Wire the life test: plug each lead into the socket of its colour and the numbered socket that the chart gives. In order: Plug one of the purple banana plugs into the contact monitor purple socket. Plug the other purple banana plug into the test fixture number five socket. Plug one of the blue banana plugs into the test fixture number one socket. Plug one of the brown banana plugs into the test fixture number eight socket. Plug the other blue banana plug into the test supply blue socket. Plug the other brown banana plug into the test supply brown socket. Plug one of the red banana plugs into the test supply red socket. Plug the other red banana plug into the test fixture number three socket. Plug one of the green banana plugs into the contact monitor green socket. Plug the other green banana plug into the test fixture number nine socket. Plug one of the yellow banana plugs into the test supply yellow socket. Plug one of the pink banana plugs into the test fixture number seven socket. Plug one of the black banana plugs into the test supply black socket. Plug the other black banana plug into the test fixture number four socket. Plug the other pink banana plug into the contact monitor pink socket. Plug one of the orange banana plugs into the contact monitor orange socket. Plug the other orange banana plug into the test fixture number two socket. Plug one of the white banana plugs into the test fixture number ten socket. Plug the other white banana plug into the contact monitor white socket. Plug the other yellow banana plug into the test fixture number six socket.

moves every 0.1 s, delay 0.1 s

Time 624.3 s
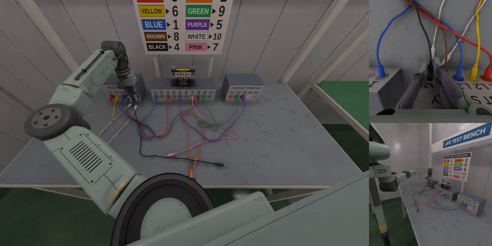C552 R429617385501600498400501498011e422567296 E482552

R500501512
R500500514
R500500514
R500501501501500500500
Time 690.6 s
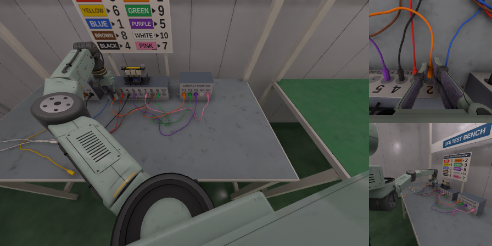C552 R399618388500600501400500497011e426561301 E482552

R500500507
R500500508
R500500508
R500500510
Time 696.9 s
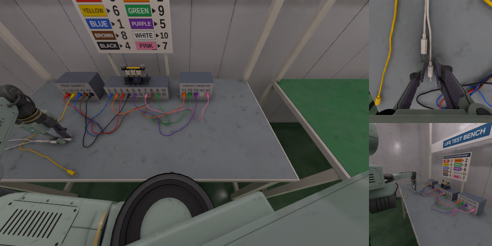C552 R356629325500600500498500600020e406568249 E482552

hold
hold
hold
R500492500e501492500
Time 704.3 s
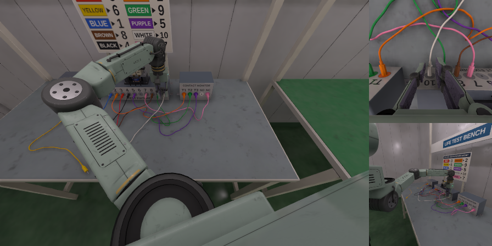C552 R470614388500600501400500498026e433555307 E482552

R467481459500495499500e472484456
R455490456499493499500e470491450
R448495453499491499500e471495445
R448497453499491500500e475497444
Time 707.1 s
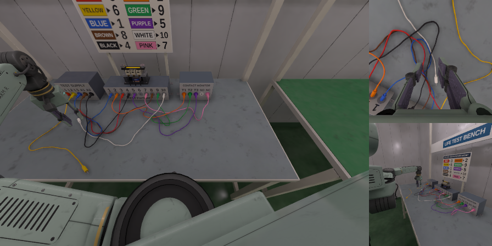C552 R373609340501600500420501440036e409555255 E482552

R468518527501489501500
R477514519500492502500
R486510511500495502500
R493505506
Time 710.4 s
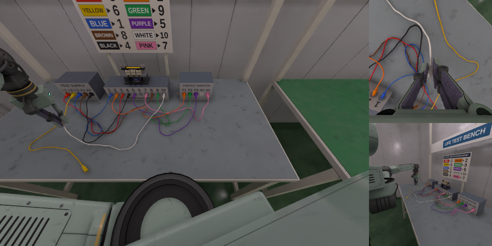C552 R374600326498600501416499446011e410551247 E482552

R538477451499509498500e513486446
R545481461499509499500e514489455
R555488479499510499500e512491469
R562496496499510499500e507493486
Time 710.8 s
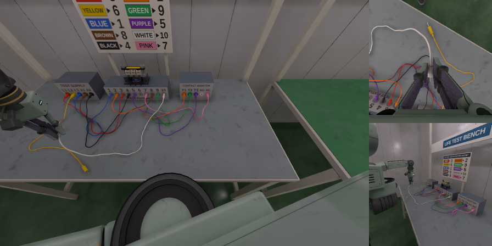C552 R395591308499600501409499459011e416544221 E482552

R566503511499509499500e502494501
R564506518500509498500e498496513
R564507522500509498500e490508523
R564507522500508499500e488511529
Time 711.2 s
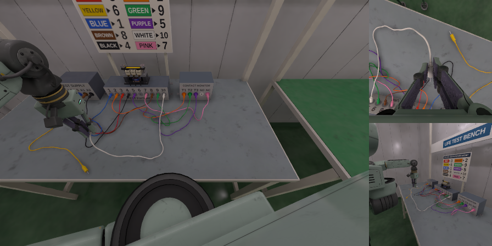C552 R419592312499600500405499470011e417542222 E482552

R564508522500508499500e492503534
R565508523500509499500e496495539
R565507522501508499500e493505546
R565507522501508499500e494508553
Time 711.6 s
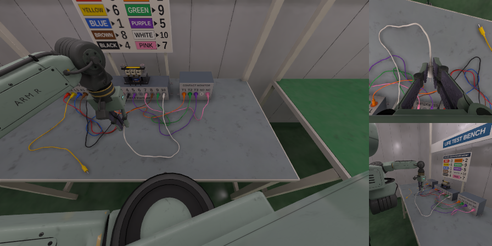C552 R446595322499600499402499482011e414543236 E482552

R563508522500508499500
R564508523500508499500e504508564
R562508526501507499500e510508566
R561508530501506499500e519501566
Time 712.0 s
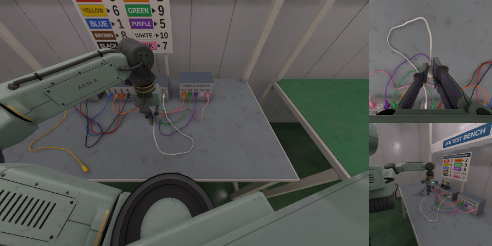C552 R477599333499600500400499495011e415546269 E482552

R557508534500504499500e525501565
R554509540501503499500e529513568
R550511544
R550512547
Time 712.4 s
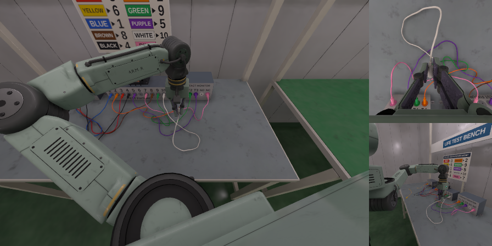C552 R498603347500600499400500500011e423548290 E482552

R549511548
R547511548e546505545
R541513547e544506537
R534516545e541510532
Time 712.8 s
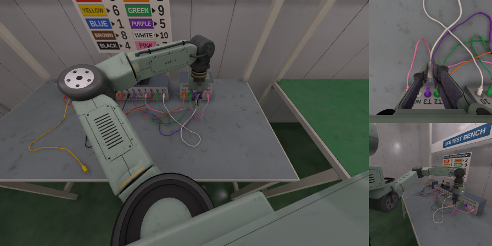C552 R518608367500600499400500500011e442551313 E482552

R522519539e530513523
R512520533e523513517
R504518526
R500514519501500500500
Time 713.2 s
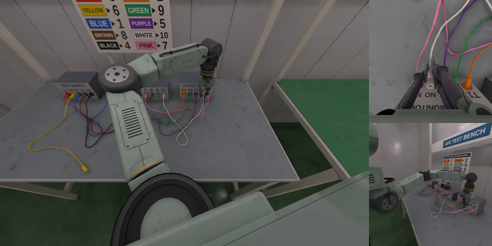C552 R527616383500600500400500500011e458557325 E482552

R498508510
hold
hold
hold
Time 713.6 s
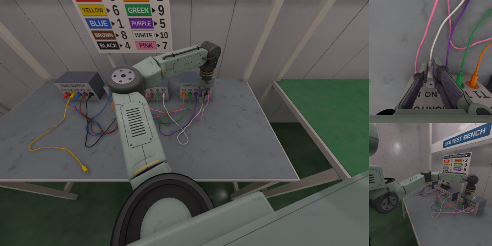C552 R527618386500600500400500500011e459558326 E482552

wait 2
R500499502
R500499504500499500500
R499499505
R499500506
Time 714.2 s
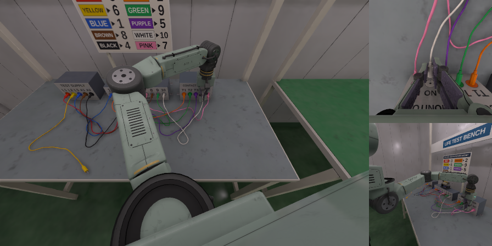C552 R527618387500600500400500499011e459558327 E482552

R500500506
R500500506
R500500506
R500500507501499500500
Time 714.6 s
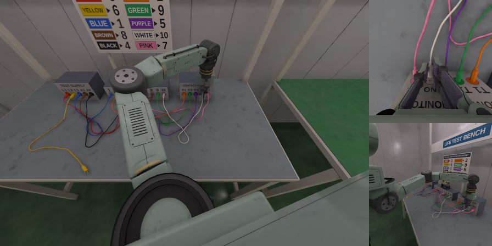C552 R527618389500600500400500499011e460559327 E482552

R500500508
R500500508
R499500509
R499500511
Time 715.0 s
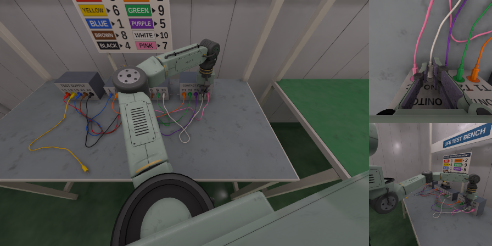C552 R527618391500600499400500498011e462560329 E482552

R499500512
R500500512
R500500513
R500501501500500500500
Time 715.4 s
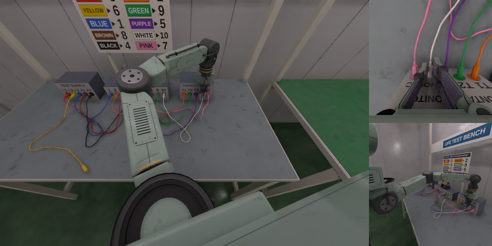C552 R527618392500600498400500498011e464560329 E482552

R499501500502500500500
hold
hold
R500500501
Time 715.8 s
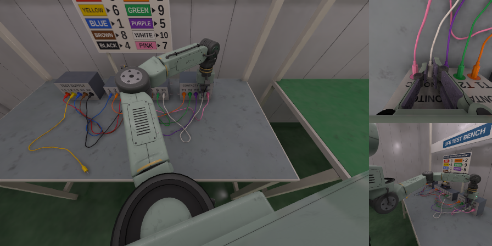C552 R527618392500600499400500498011e463560329 E482552

hold
R500500500501500500500
R499500500502500500500
R499500499
hold
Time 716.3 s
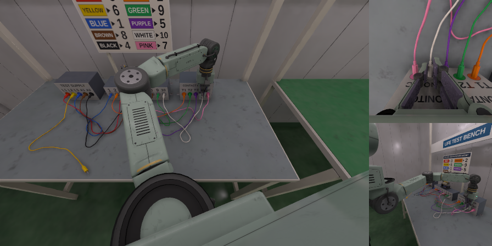C552 R527618392500600500400500498011e463560328 E482552

hold
R500499500500500500512
hold
hold
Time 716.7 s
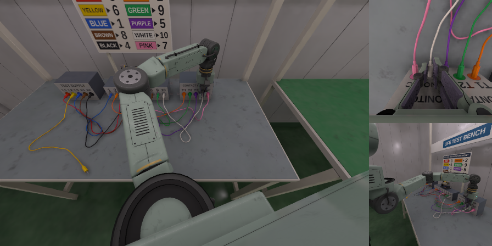C552 R527618392500600500400500498017e462560328 E482552

R500500500
hold
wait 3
R500493495
R499486489500500500513
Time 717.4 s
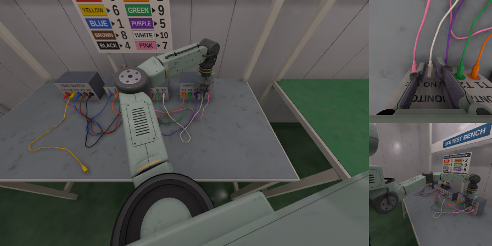C552 R527618392500600500400500498023e462560328 E482552

R493478480500503500500
R484476472500508500500e474484483
R470483467500515500500e463489477
R458493465499520500500e455496471
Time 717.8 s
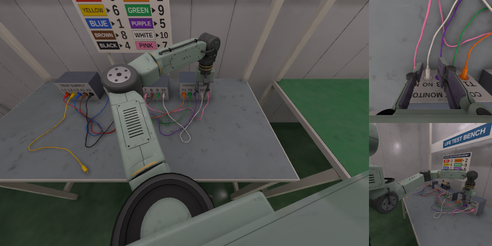C552 R524610384500600501400500504036e456555324 E482552

R451499465499523500500e451503466
R450500466499525500500e454506464
R450501465499526500500e455509460
R451502465499525500500e459509458
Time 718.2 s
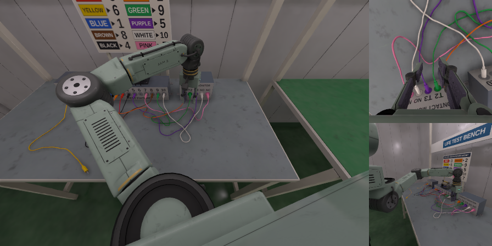C552 R504608369500600501407500536036e436555310 E482552

R449501464499525500500e461510454
R449501464499525500500e465512452
R448501464499525501500e468513449
R449501465499525501500e473514449
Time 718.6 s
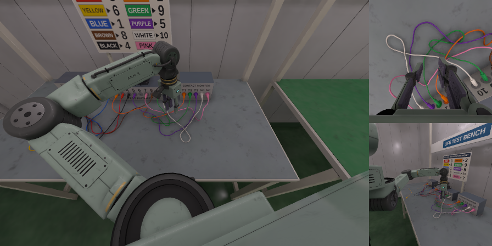C552 R481608352501600501428500570036e416561285 E482552

R449501465499525501500e477509445
R449502465499525500500e482499440
R449501464499525500500e486501439
R449500464499525501500e491500440
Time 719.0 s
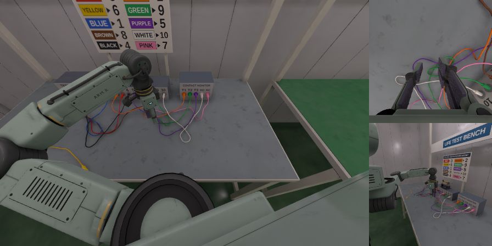C552 R462609339500600501454499589036e409563266 E482552

R451501465500525501500e496500441
R450501465500525500500e500501442
R451501465499525500500e504497444
R450500465499525501500e507499449
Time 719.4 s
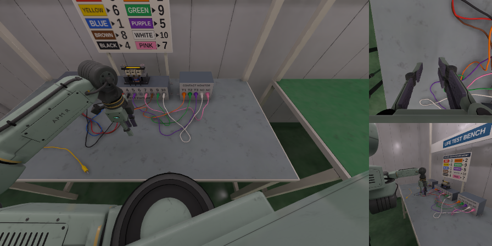C552 R441609323501600501489499599036e407564240 E482552

R451500465500525501500e509503453
R450501465500525500500e512499455
R450504465499524501500e512502461
R452507466499523501500e511509467
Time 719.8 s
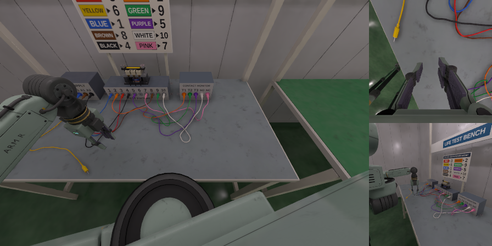C552 R420609308501600501526499597036e411564219 E482552

R455512468500521501500e510516471
R459516471500519501500e508517478
R470515480500514501500e505513487
R481512488500508501500
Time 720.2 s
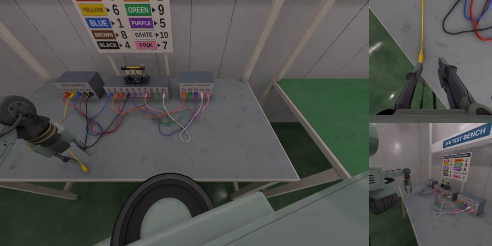C552 R400614294501600501554499584036e416570206 E482552

R492506495500504501500
hold
R500500500
hold
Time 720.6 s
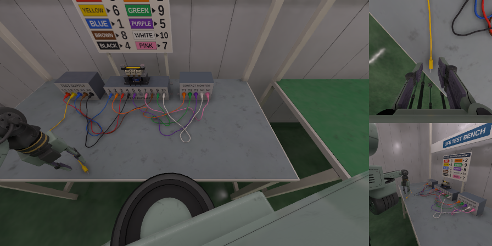C552 R395617291500600501560499580036e417572204 E482552

hold
hold
R501505501499500500491
R501511501
R501520501
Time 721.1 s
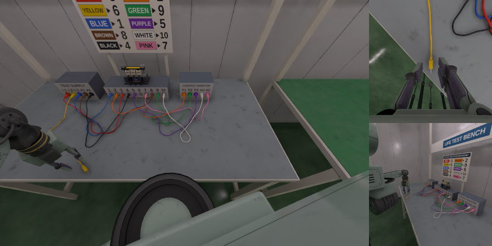C552 R396619291500600500560500580034e416573204 E482552

R501525500
R500522500500501500500e501510497
R500514500500501500473e501505497
R500507500
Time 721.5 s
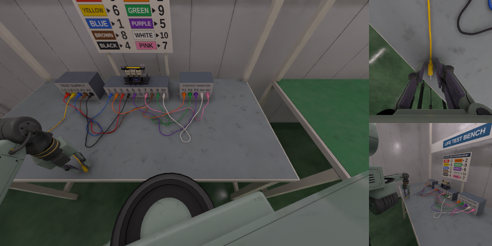C552 R396627291500600500561500579027e417577204 E482552

hold
R500501500
hold
hold
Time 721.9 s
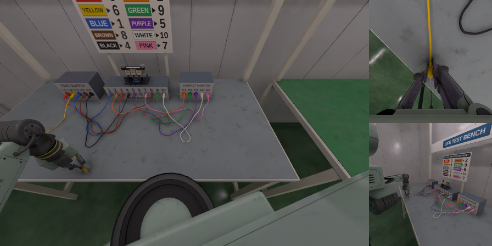C552 R396629291500600500561500579012e417578204 E482552

R500492500
R501482501500499500500
R503466504500496500500e498481505
R505455510500491500500e498464509
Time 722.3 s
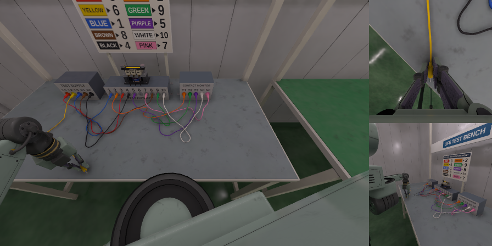C552 R396625291500600500560500580011e416576204 E482552

R511455520500481500500e498452516
R516460530500472500500e496456525
R519468535500468499500e495466530
R520471537501466499500e496470533
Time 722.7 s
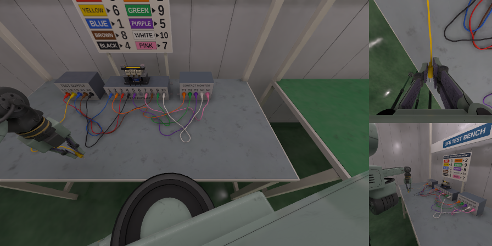C552 R400607299500600500538501593011e415559211 E482552

R521473538501464500500e496476535
R521473539500463500500e496480537
R521477539500464500500e499479538
R521481541500464500500e503476539
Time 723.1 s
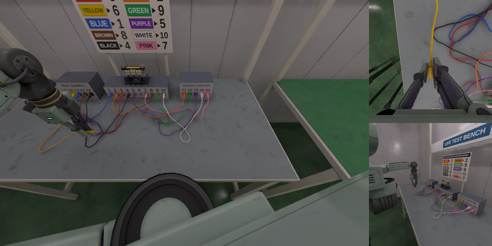C552 R409595315500600500486500599011e413548226 E482552

R522491544500464500500e501485542
R521501546501465500500e496502545
R520512546501467500500e495511546
R520519548501468500500
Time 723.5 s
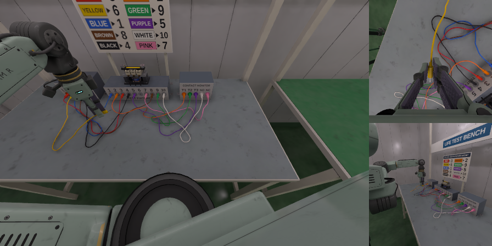C552 R419591337500600500434500575011e413544250 E482552

R519522547501470500500
R519522547501470500500
R519523548501469500500e506515547
R518523547501471501500e508517546
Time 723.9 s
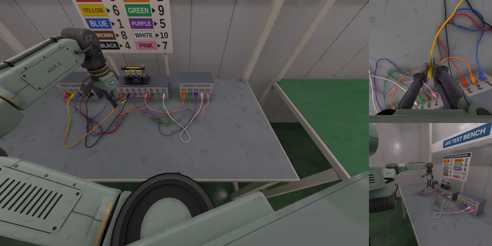C552 R427599355501600500410501543011e414546266 E482552

R517525546501474500500e511515544
R513525542501479500500
R508525537501486500500
R504523530501492501500
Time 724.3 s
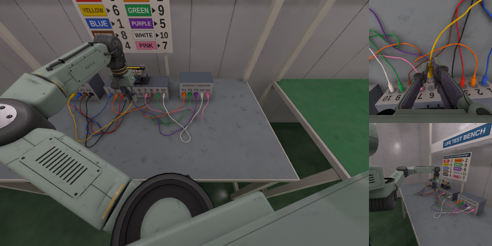C552 R434609374501600500400501507011e419552285 E482552

R501520523
R500515516501499500500
R499508508
hold
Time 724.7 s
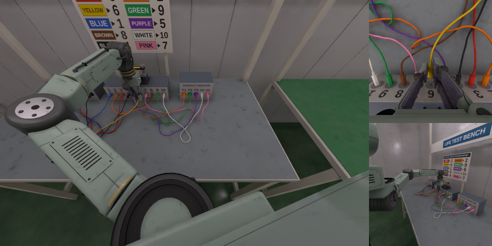C552 R435618385500600501400500499011e423558295 E482552

hold
hold
hold
R500500502500499500500
R500499504500498500500
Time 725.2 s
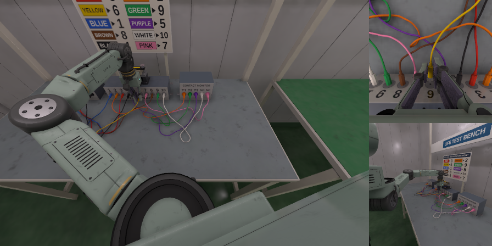C552 R435618385500600501400500500011e422558295 E482552

R500500505500498500500
R500500506
R500500506e505497506
R500500506
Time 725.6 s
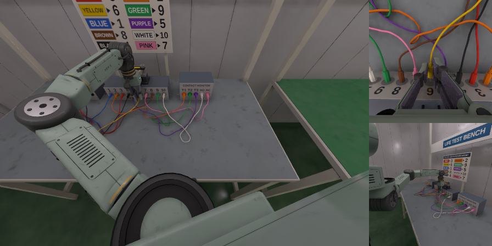C552 R435618387500600501400500497011e424558298 E482552

R500499506
R500499507
R500500508
R500500508
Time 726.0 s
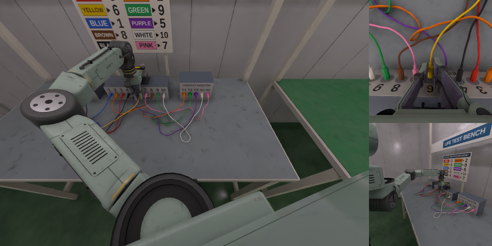C552 R435618389501600500400501497011e426558299 E482552

R500500509
R500500511
R499500512
R499500512
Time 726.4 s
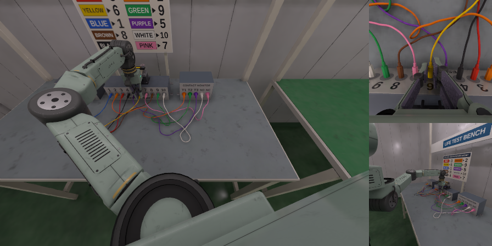C552 R435618391501600499400501497011e427559302 E482552

R500500513
R500500514
R500501501500500500500
hold
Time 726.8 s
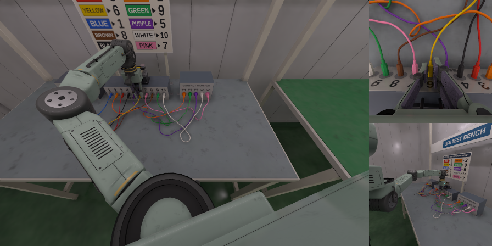C552 R435618392501600497400501497011e429560304 E482552

hold
hold
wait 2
R500501500
hold
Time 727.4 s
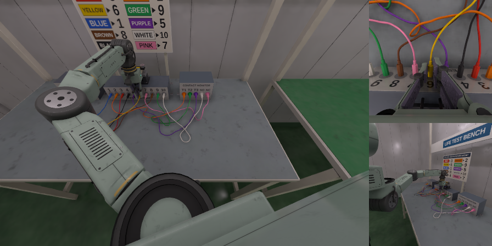C552 R435618392501600497400500497011e428559303 E482552

R500501499
hold
hold
R500501500500500500512
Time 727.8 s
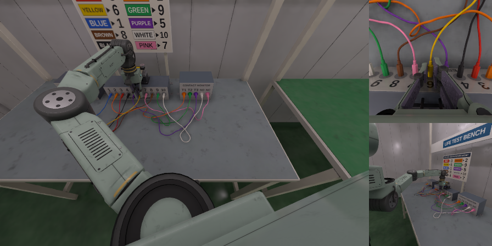C552 R435618391501600498400501497011e428559303 E482552

hold
hold
hold
hold
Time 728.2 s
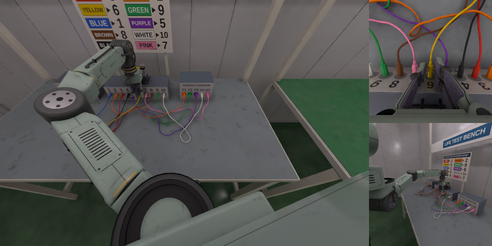C552 R435618391501600498400500497023e428559303 E482552

hold
hold
R500494496
R500486490501500500500
R498476479
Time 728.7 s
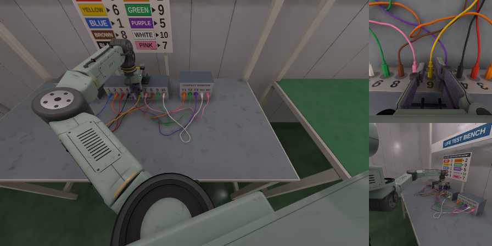C552 R435616390501600498400500497023e428559302 E482552

R495469467502500500537e483477466
R492469454e479475453
R489475445500500500500e479480447
R486478440e481483443
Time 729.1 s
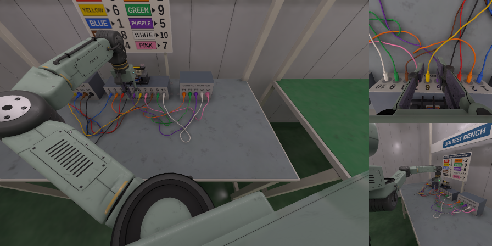C552 R432605375500600501400500497032e421551288 E482552

R486480440
R487481443
R488484449e493491451
R491488462
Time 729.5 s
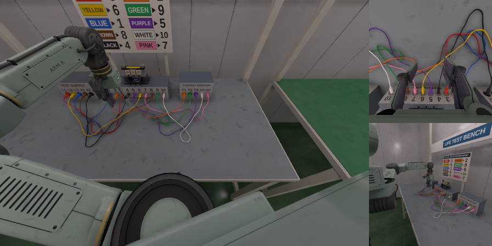C552 R427596350500600501400500497060e414545264 E482552

R495492477
R498497490
R499500497
hold
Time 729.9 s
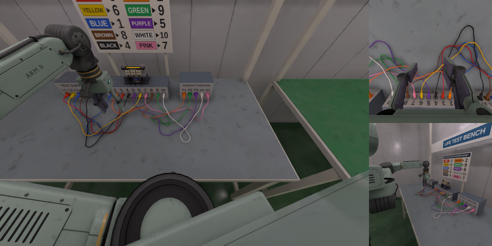C552 R425594342500600500400500498060e413543253 E482552

hold
hold
hold
hold
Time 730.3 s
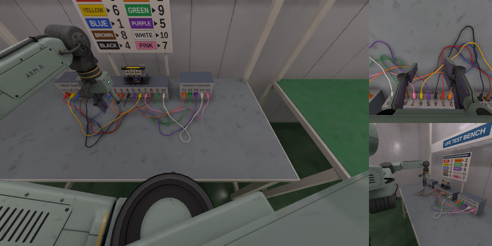C552 R425594342500600500400500497060e413543253 E482552

hold
hold
hold
hold
